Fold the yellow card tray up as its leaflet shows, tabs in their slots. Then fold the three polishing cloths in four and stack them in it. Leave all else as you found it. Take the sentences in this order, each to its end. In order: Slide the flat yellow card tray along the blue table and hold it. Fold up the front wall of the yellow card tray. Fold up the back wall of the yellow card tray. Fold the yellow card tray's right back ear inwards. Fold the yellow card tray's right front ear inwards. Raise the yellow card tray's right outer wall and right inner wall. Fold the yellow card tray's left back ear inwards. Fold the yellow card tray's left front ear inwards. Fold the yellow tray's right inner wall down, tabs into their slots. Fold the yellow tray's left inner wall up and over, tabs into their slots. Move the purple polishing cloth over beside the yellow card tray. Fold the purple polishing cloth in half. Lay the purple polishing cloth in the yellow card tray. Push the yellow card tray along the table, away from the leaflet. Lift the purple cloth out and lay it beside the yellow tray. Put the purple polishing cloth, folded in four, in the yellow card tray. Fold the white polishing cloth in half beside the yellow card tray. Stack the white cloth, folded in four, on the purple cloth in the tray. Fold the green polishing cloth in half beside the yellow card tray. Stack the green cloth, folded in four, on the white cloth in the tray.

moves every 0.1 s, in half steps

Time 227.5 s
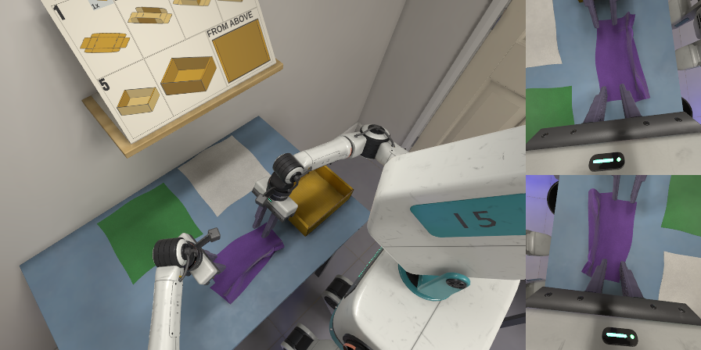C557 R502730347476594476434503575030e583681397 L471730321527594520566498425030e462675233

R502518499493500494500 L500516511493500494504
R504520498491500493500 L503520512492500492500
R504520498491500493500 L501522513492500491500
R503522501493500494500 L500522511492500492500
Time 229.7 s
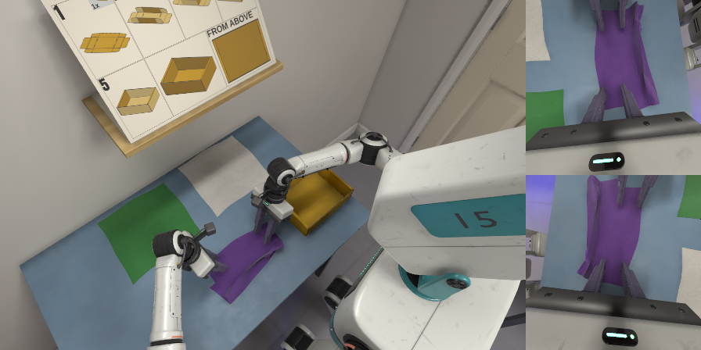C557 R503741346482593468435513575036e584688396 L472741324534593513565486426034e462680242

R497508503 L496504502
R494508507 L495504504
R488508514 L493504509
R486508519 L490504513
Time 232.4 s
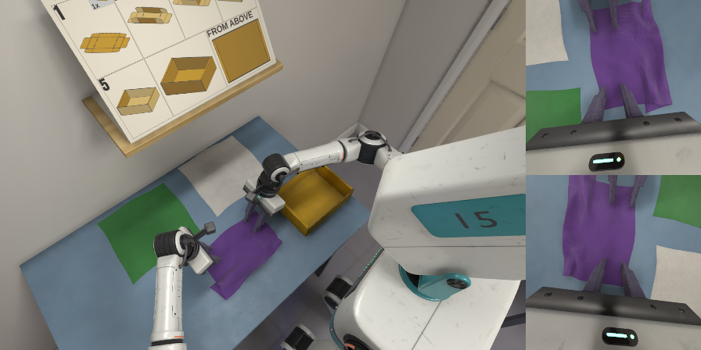C557 R494742356474594478434500575036e582686396 L466742331525594523566501425034e462681242

R501510502 L500506500
R501510502499500498504 L500508500499500498496
R502510499
L499506498498502501500
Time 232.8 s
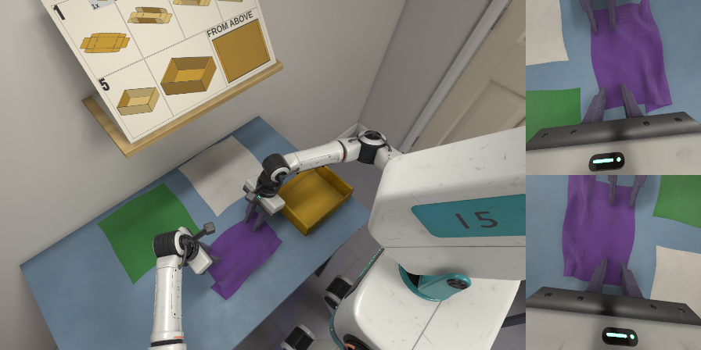C557 R494742356474594478434500575030e582686396 L466742331526594523566500425034e462681242

hold
hold
hold
hold
R502508499
hold
R502510499
hold
hold
hold
hold
L500508500
hold
L500506500
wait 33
R502508499499500498495 L500506500500500500495
R504510498
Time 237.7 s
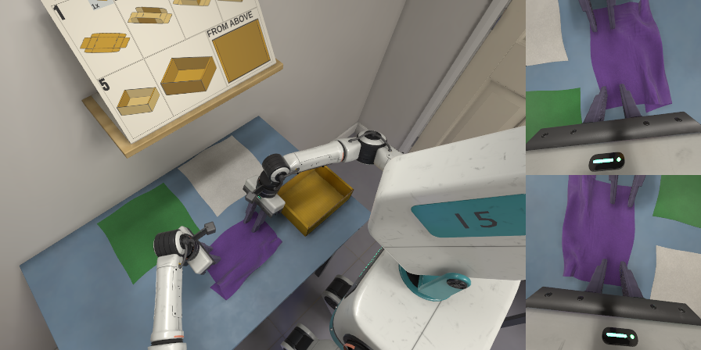C557 R494742356474594478434500575030e582686396 L466742331525594522565500424030e462681242

L501506497
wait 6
R502508499
hold
R502510499
hold
hold
hold
hold
hold
R502508499 L500504500
hold
L500506500
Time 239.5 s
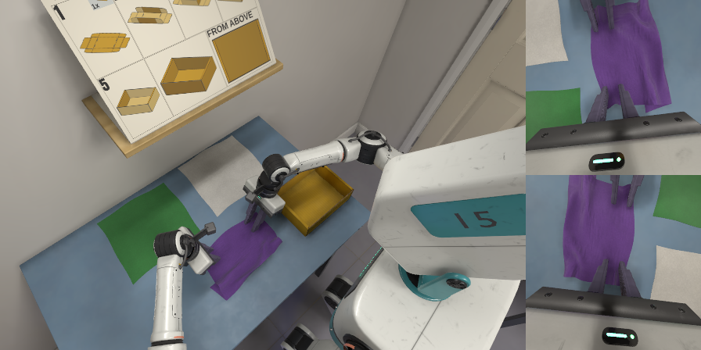C557 R494742356474594478434500575025e582686396 L466742331525594522565501424025e462681242

R502510499
hold
hold
L500504500
hold
hold
R502508499
L500506500
hold
R502510499
L500504500
hold
hold
hold
R502508499 L500506500
hold
hold
R502510499 L500504500
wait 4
R502508499 L500506500
hold
hold
R502510499 L500504500
hold
hold
hold
L500506500
R504508498499502498495 L500506500499500498495
L501504497
hold
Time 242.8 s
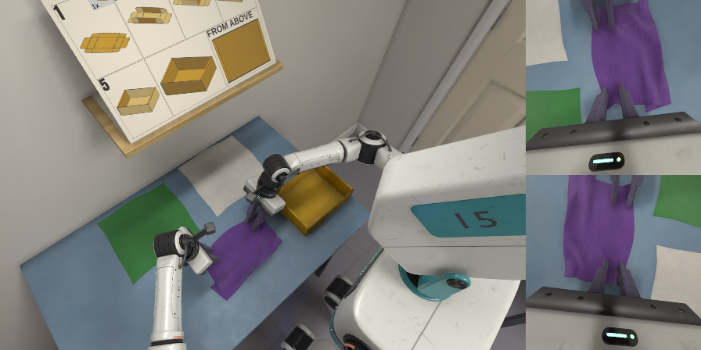C557 R494742356474594478435500576020e582686396 L466742331526594522565500424025e462681242

R502510499499500498497
L500506500
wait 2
L500504500
hold
R502508499499500498503
hold
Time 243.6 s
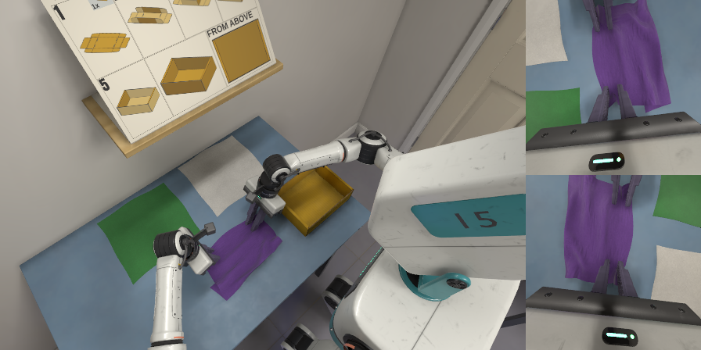C557 R494742356474594478435500576018e582686396 L466742331526594522565500424020e462681242

hold
hold
R502510499499500498497
L500506500
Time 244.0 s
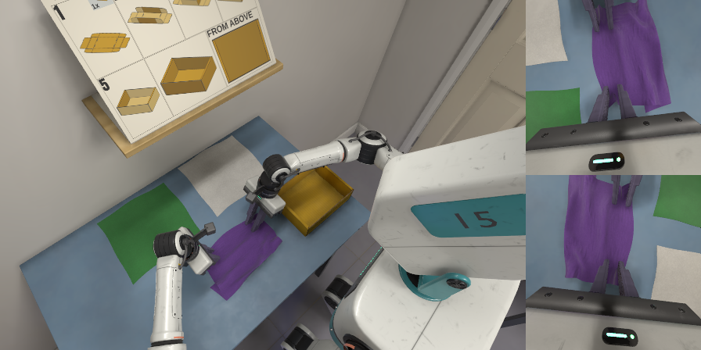C557 R494742356474594478435500576021e582686396 L466742331526594522565500424020e462681242

hold
L500504500
hold
hold
hold
hold
hold
L500506500
hold
L500504500
hold
hold
hold
hold
hold
L500506500
hold
L500504500
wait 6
L500506500
hold
L500504500
hold
hold
hold
hold
hold
L500506500
hold
L500504500
R502510499499500498497 L500504500500500500495
hold
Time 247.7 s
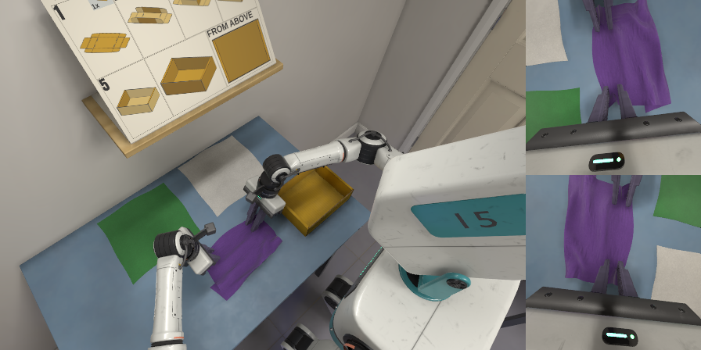C557 R494742356474594478435500576018e582686396 L466742331525594523565501424020e462681242

hold
hold
R504510498499500498497
hold
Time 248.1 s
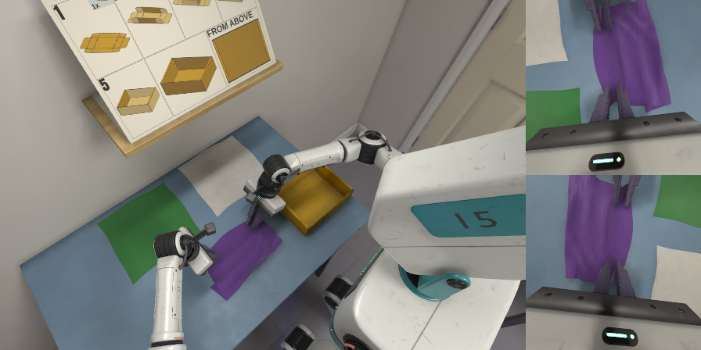C557 R494742356474594478435500576013e582686396 L466742331525594523565501424016e462681242

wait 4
R502510499499500498503
hold
hold
R503510501499500498497
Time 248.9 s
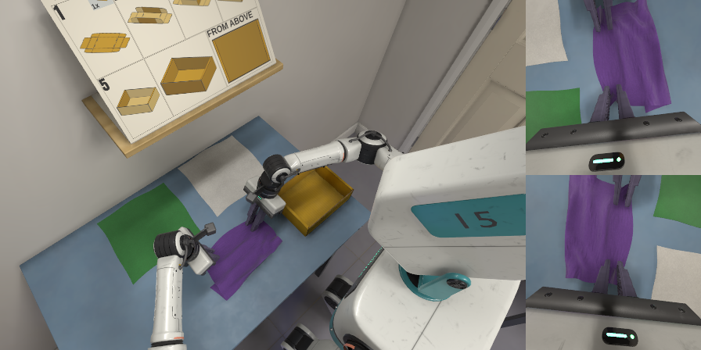C557 R494742356474594478434500576016e582686396 L466742331525594523565501424016e462681242

hold
hold
R503508501499500498509
hold
R503510501
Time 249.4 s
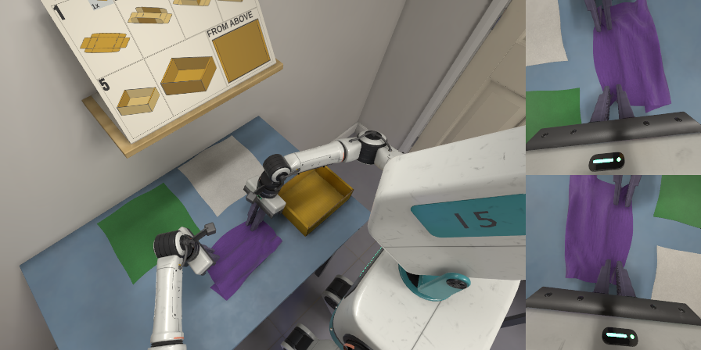C557 R494742356474594477434500575013e582686396 L466742331525594523565501424016e462681242

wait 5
R503512501
hold
R503510501
L502506499
hold
L499504498
hold
hold
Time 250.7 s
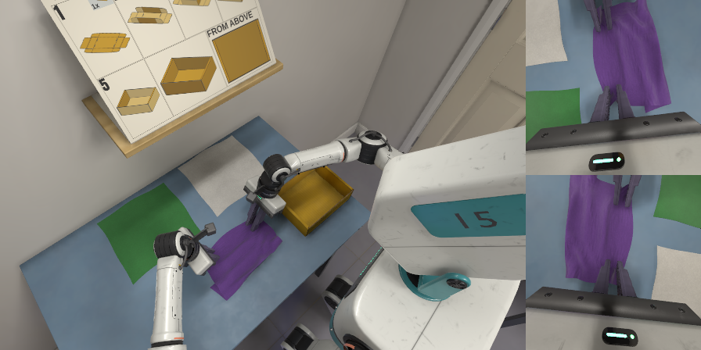C557 R494742356474594477434500575015e582686396 L466742331525594523565501424015e462681241

L500506500
hold
R503512501
hold
hold
R503510501
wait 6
R503512501
hold
hold
R503510501
hold
hold
R503510501500500496495 L500508500497500499495
L501506497
L501506497500500500500
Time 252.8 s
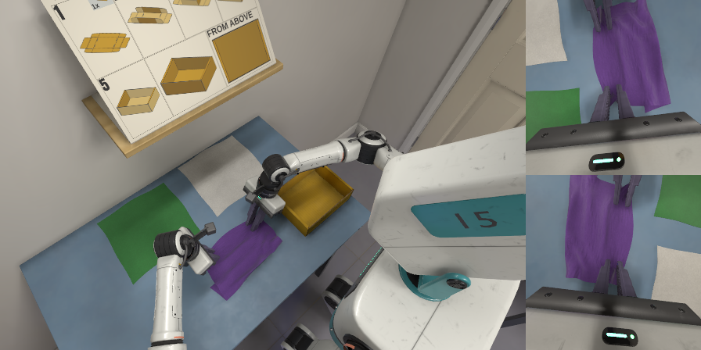C557 R494742356475594477434500575015e582686396 L466742331525594522565500424016e462681242

R502512499
hold
L500506500497500499497
R502510499
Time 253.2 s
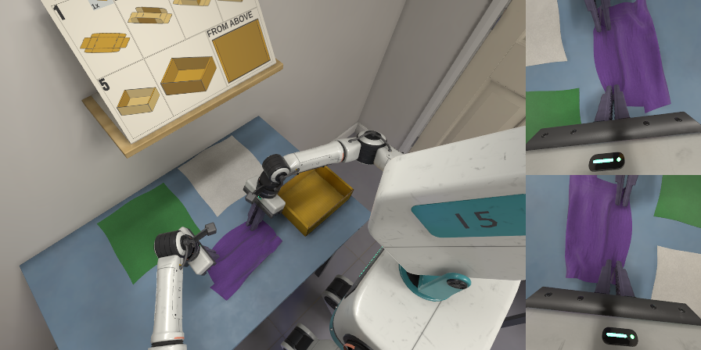C557 R494742356475594478434500575010e582686395 L467742331525594522565500424005e462681242

L499508498500500500505
L499506498
hold
hold
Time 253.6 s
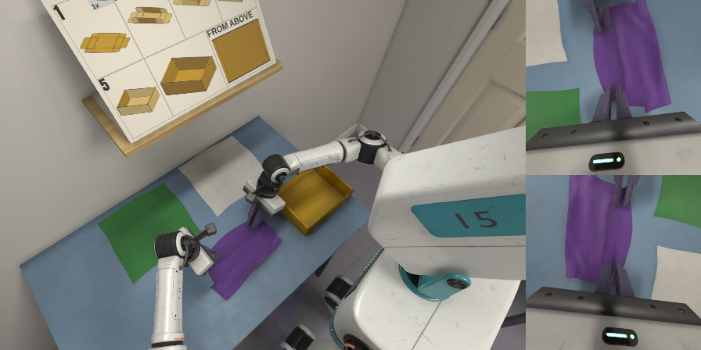C557 R494742356475594478434500575010e582686395 L467742331525594523565501424010e462681241

hold
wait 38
R502510499499502498497 L499508498497500499497
R504510498
L499506498
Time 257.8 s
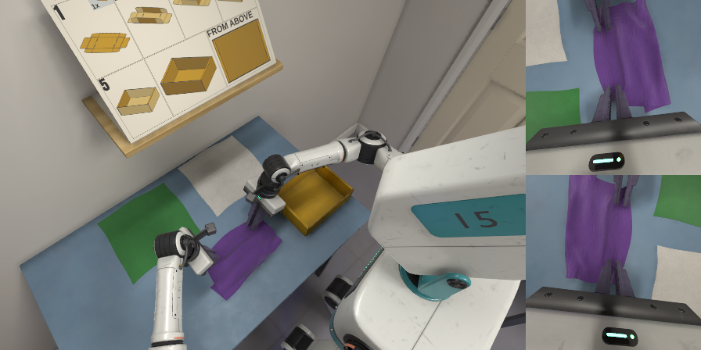C557 R494742356474594478435500576010e582686396 L467742331526594522565500424010e462681242

hold
hold
R503512501
L499508498
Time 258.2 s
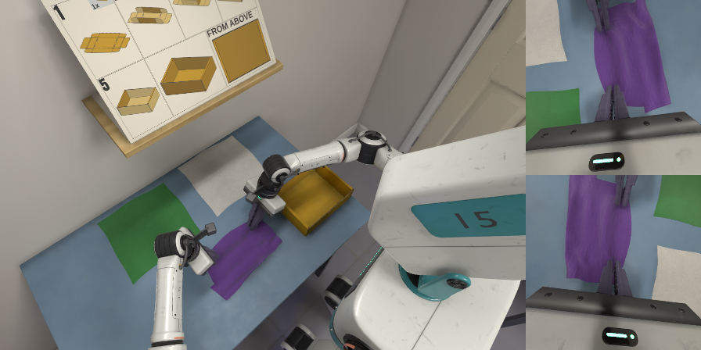C557 R494742356474594478435500576006e582686396 L467742331526594522565500424005e462681242

hold
R503512501499500498495 L499508498500500500495
R504512498
hold
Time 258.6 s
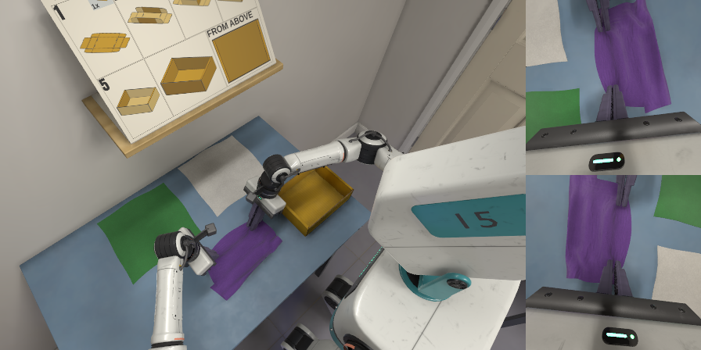C557 R494742355474594477435500576006e582686396 L467742331525594523565501424002e462681241

L501506497
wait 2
L498508496
R504510500
L500506496
hold
R504512500
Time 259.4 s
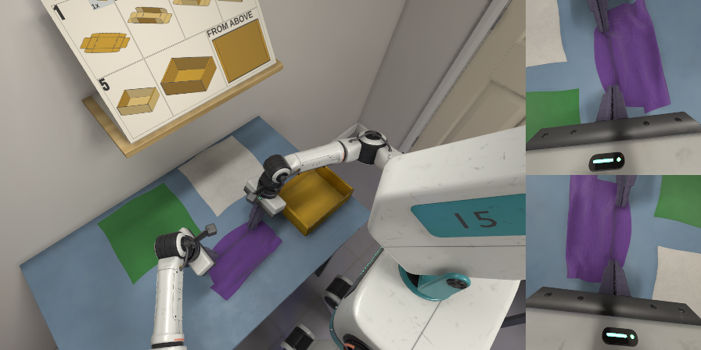C557 R495742355474594477435500576002e582686396 L467742330525594523565501424002e462681241

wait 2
R504498500 L498492496
R504484500 L498478496
R503470501 L497466499
R500462500 L500462500
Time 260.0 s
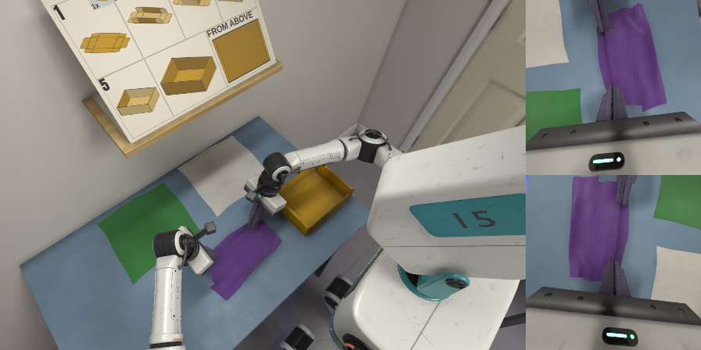C557 R495738355475594477435501576002e582684396 L467738330526594523565500424002e462680241

R498460501 L500460500
R498458501 L496456502
R497454503 L496454502
R497454503 L495454504
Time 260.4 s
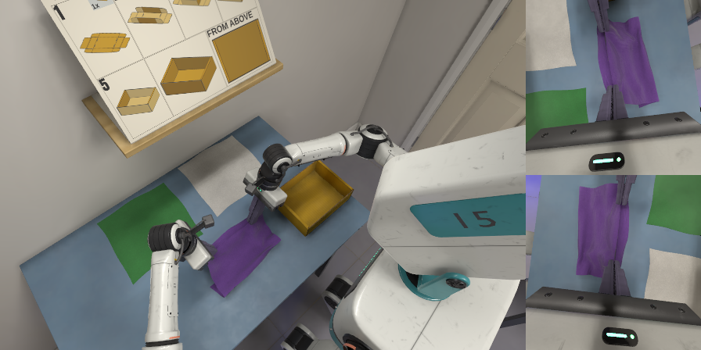C557 R495729355475594477435501576002e581679397 L467728330526594523565500424002e461676242

R495454504 L493454505
R493454503 L493454503
R493454503 L493454503
R493454505 L493454505
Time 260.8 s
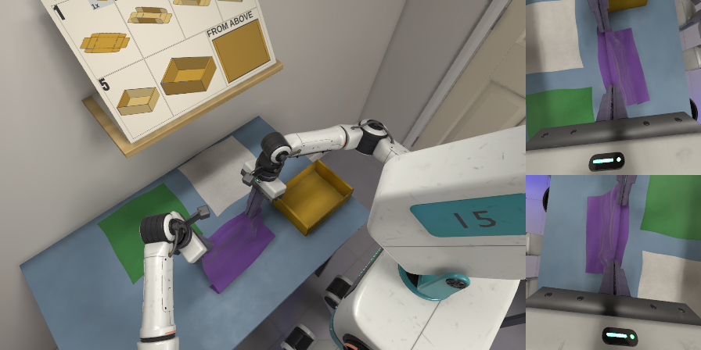C557 R493719356475594477435501576002e578674396 L465718331526594523565500424002e461672244

R493454505 L493454505
R492454506 L493456505
R493456505 L492456506
R492454506 L492454506
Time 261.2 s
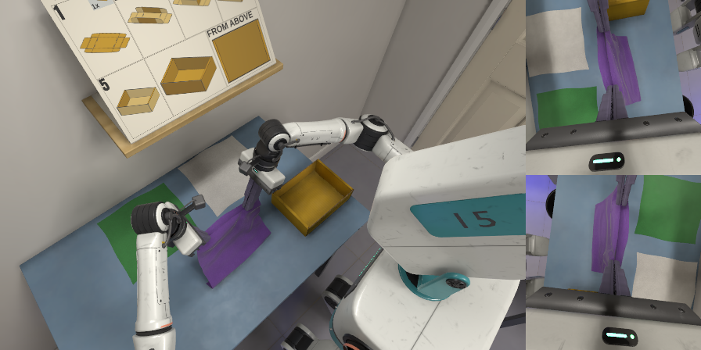C557 R492708357475594477435501576002e576668395 L464708333526594522565500424002e461668247

R490454507 L492454508
R490456507 L491456508
R491456508 L491456508
R491458508 L491456508
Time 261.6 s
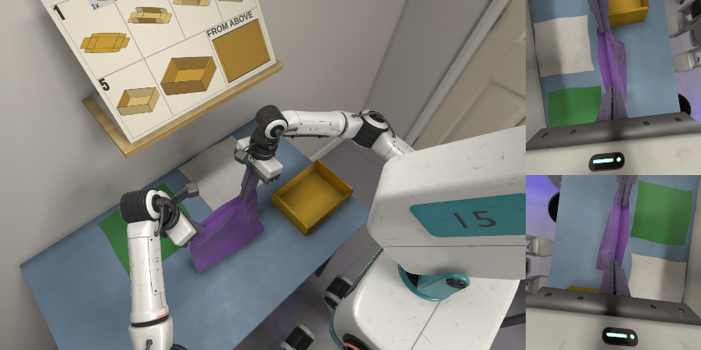C557 R489698359475594477435501576002e574662393 L462698334526594522565500424002e461663252

R492462506 L492462506
R492466506 L492466506
R493470505 L493472505
R495476504 L495478504
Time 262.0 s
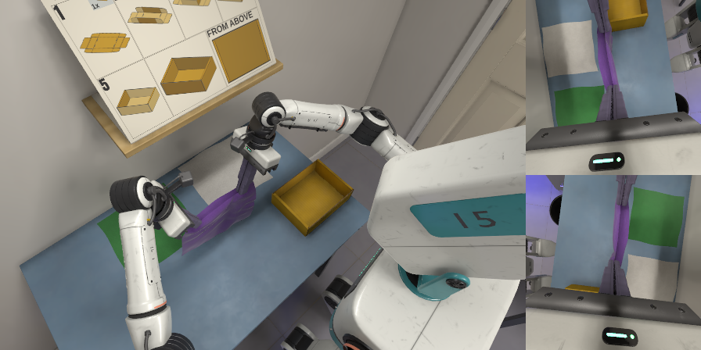C557 R488691360475594477435501576002e571657391 L460690336526594522565500424002e462659255

R496488502 L497486503
hold
hold
hold
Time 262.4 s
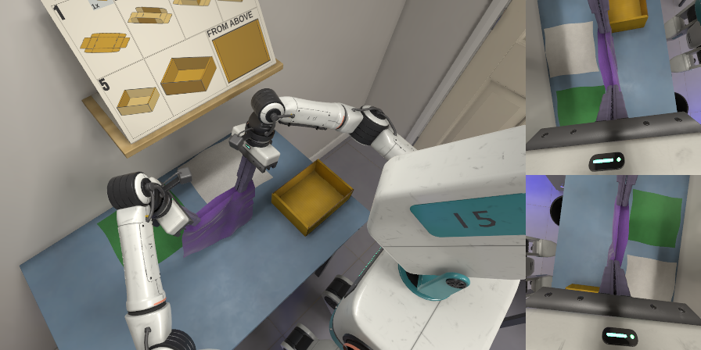C557 R487689360475594477435501576002e571656391 L460688336526594522565500424002e462658256

hold
hold
hold
hold
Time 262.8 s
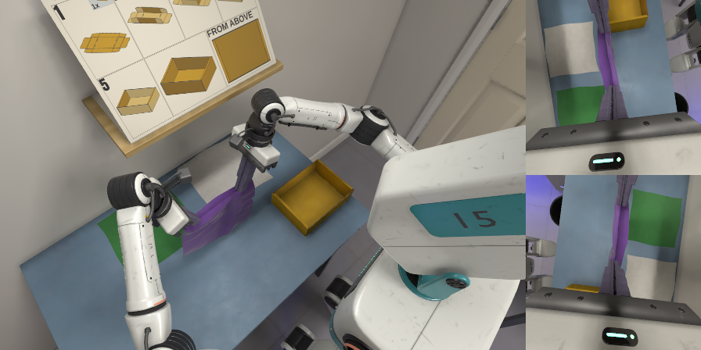C557 R487689360475594477435501576002e571656391 L460688336526594522565500424002e462658256

hold
hold
hold
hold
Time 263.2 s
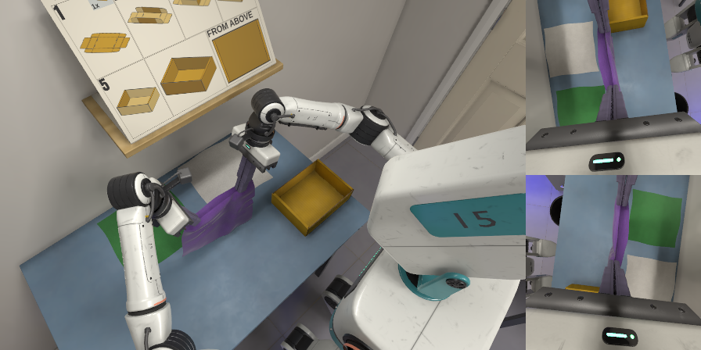C557 R487689360475594477435501576002e571656391 L460689336526594522565500424002e462658256

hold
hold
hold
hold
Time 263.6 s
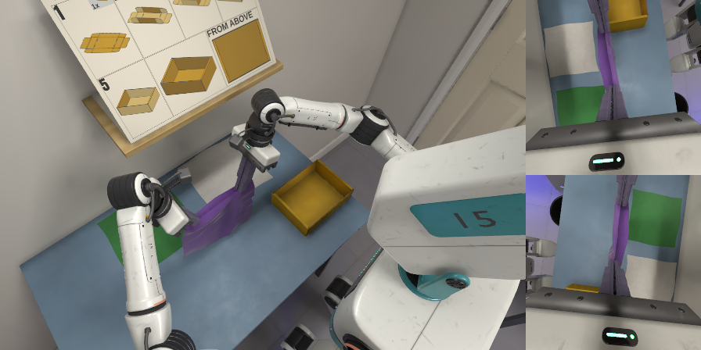C557 R487689360475594477435501576002e571656391 L460689336526594522565500424002e462658256

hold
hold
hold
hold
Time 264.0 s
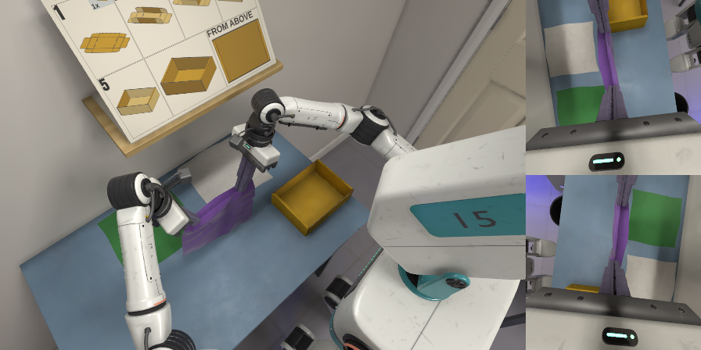C557 R487689360475594477435501576002e571656391 L460689336526594522565500424002e462658256

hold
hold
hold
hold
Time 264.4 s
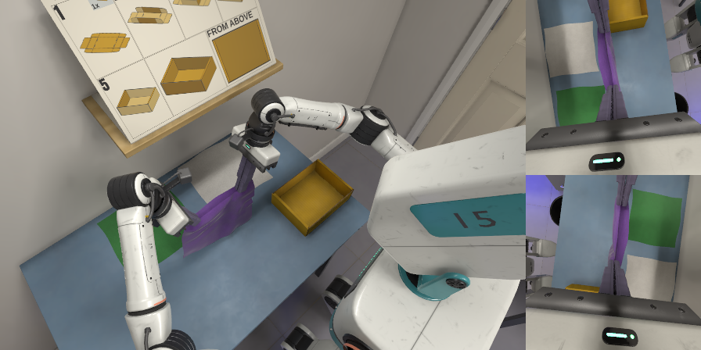C557 R487689360475594477435501576002e571656391 L460689336526594522565500424002e462658256

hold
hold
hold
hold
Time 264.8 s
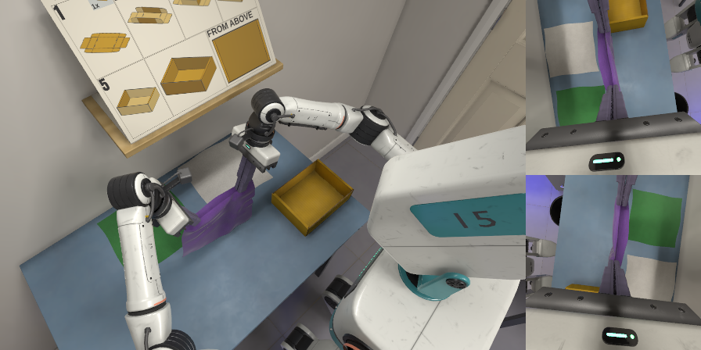C557 R487689360475594477435501576002e571656391 L460689336526594522565500424002e462658256

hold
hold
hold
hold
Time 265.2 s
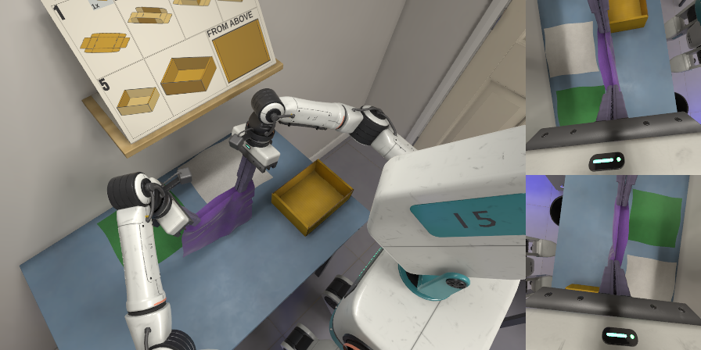C557 R487689360475594477435501576002e571656391 L460689336526594522565500424002e462658256

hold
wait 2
R503508497 L503508497
R508516492 L505516491
R509520490 L509522490
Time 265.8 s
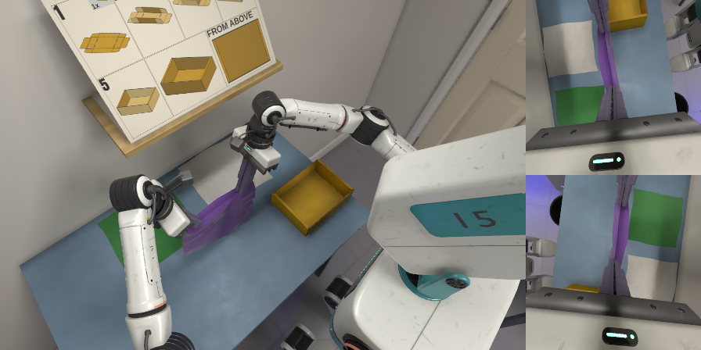C557 R488691360475594477435501576002e572657391 L460690335525594522565500424002e462659255

R510524489 L510524489
R513526486 L512526486
R515528485 L513528484
R516528482 L515528480
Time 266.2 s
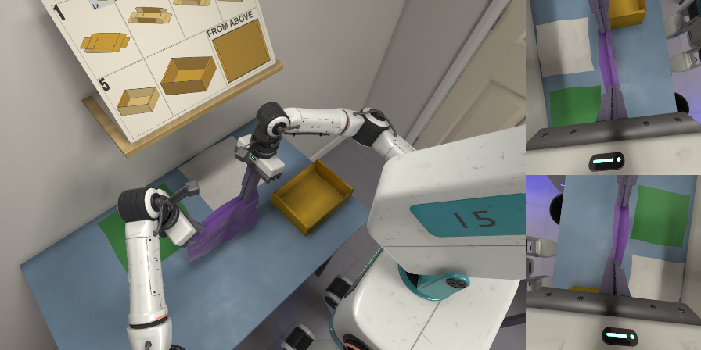C557 R491696357475594477435501576002e574661393 L463696332525594523565501424002e461663250

R515526480 L517528479
R518526481 L517526479
R518528481 L517528479
R517528479 L517528479
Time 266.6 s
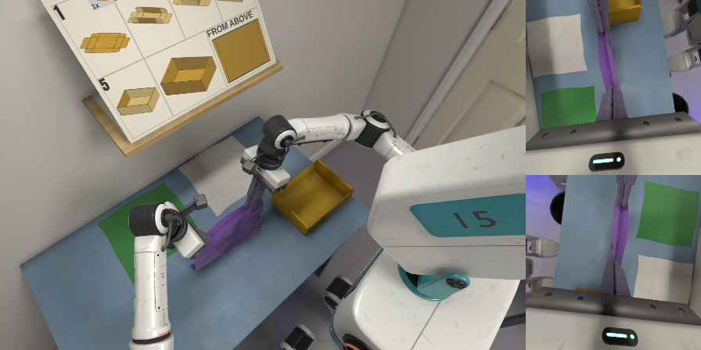C557 R494702352475594477435501576002e576665395 L467702328525594523565501424002e461666243

R517526479 L517526479
R518526481 L517526479
R518526481 L517526479
R517526479 L517526479
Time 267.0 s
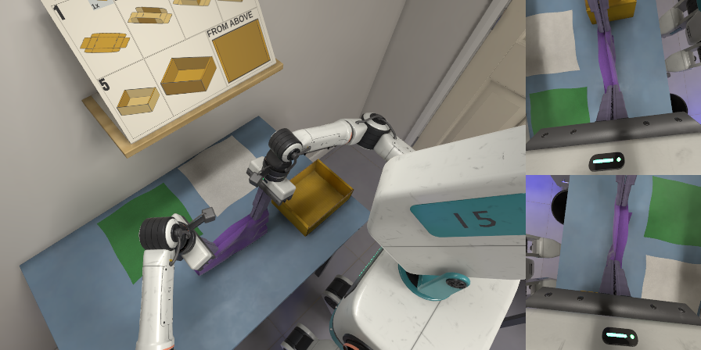C557 R498708348475594477435501576002e578669396 L471708323525594523565501424002e461669237

R517526479 L517526479
R520528481 L517528479e503500472
R518526481 L517528479e504502474
R518526481 L517524479
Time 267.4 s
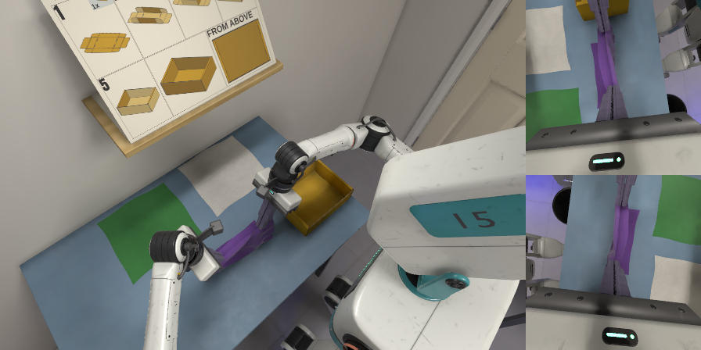C557 R502714343475594477435501576002e580672397 L475714319525594522565500424002e462670231

R517526479 L517524479
R514524483 L516524482
R513520486 L513520484
R512516488 L510518487
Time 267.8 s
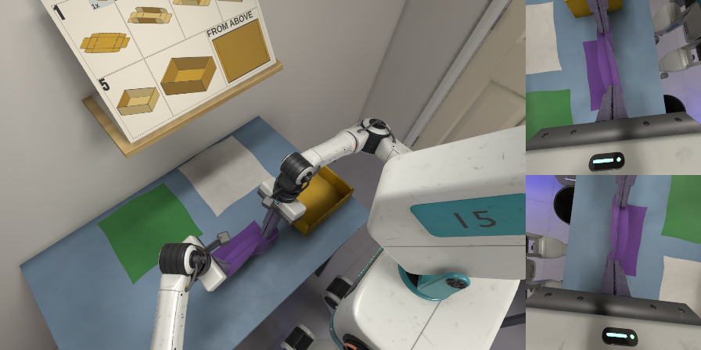C557 R505719339475594477435501576002e581675398 L478719315525594522565500424002e463672226

R509512490 L509514490
R506508493
L501502497
hold
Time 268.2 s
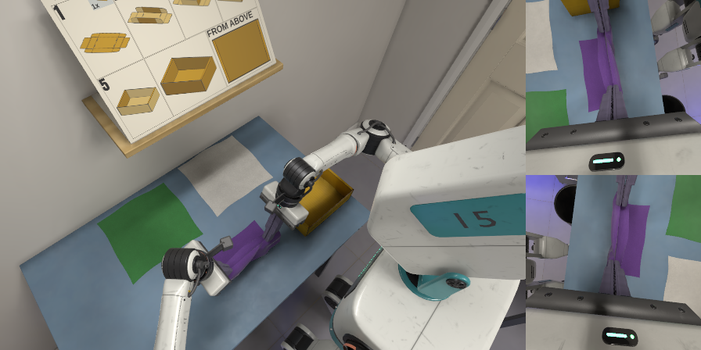C557 R507721338475594477435501576002e581676398 L479721313526594523565500424002e463673225

hold
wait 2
R497506503 L496506502
R493514503 L493514503
R489520505 L489520505
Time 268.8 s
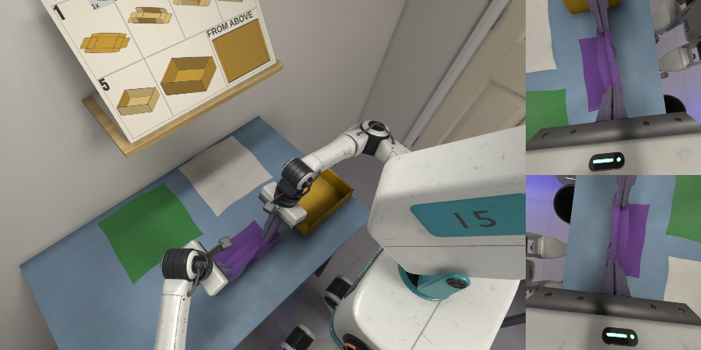C557 R506723338475594477435501576002e581677397 L478723314526594522565500424002e463673225

R487522506 L486522504
R487524506 L485524506
R485524506 L485526506
R483526507 L483526507
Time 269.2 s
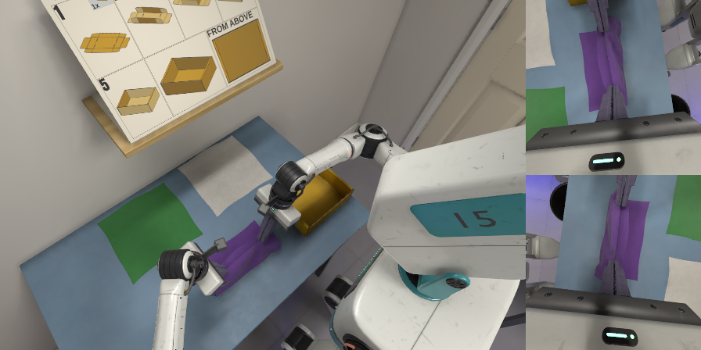C557 R503728340475594477435501576002e581679396 L475729315526594522565500424002e464675226

R484526509 L482526510
R482526510 L482526510
R481524512 L481524511
R483522512 L481524511
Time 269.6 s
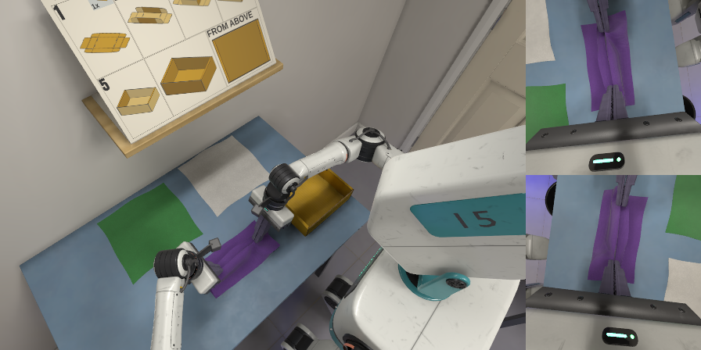C557 R499734342475594477435501576002e580682395 L471734317526594522565500424002e463677228

R483522512 L483524512
R485522511 L485522511
R487520510 L486518508
R491516508 L488516507
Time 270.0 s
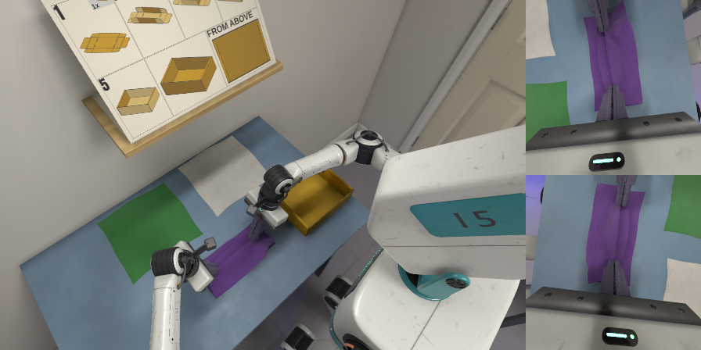C557 R495739344475594477435501576002e579684394 L468739320526594522565500424002e463679230

R492512506 L492512506
R495506504 L495506504
hold
hold
hold
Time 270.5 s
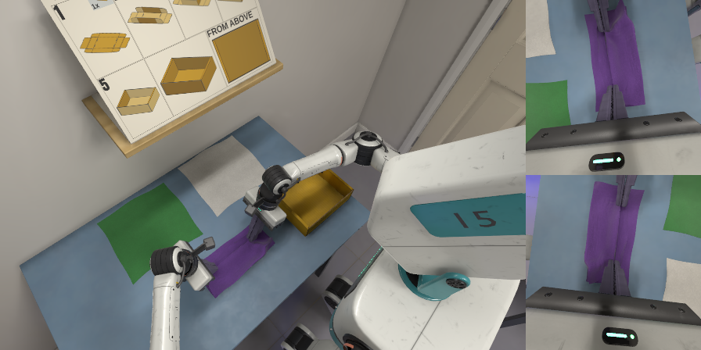C557 R495740345475594477435501576002e578684394 L467740320526594522565500424002e463680231

R497500503500502500524 L497500503500500500524
R494498507500502500528 L492498508500500500528
R493496509 L491496508
R493494509 L492494508
